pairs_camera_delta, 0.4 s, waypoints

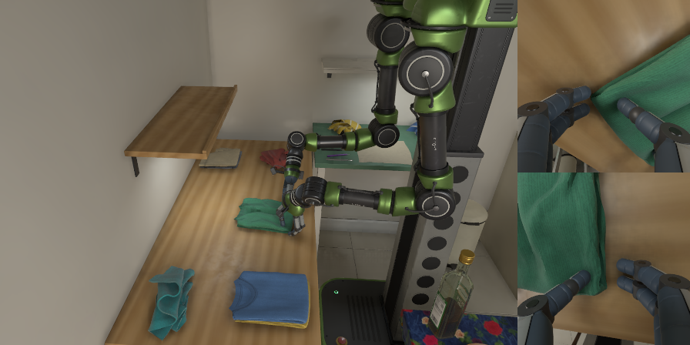R 112 113 1517, -15 93 33, 7 -32 94, 30, tips 0 -24 146, 12 23 146, -12 23 147. L 106 197 1372, -11 78 61, -66 -52 54, 31, tips 0 25 146, 12 -23 146, -12 -24 147. Base. Camera 891, -1 -86 -51

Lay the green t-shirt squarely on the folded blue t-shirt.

R: position x=+0 y=+2 z=+1 rotation rx=-0.1 ry=+0.0 rz=+0.0 grip=+3 thumb thumb_x=+0 thumb_y=+0 thumb_z=+0 index index_x=+0 index_y=+0 index_z=+0 middle middle_x=+0 middle_y=+6 middle_z=+1 | L: position x=+0 y=+2 z=+1 grip=+1 thumb thumb_x=+0 thumb_y=+0 thumb_z=-1 index index_x=+0 index_y=-1 index_z=+0 middle middle_x=+0 middle_y=-1 middle_z=+0 | base forward=+0 left=+0 turn_left=+0.0
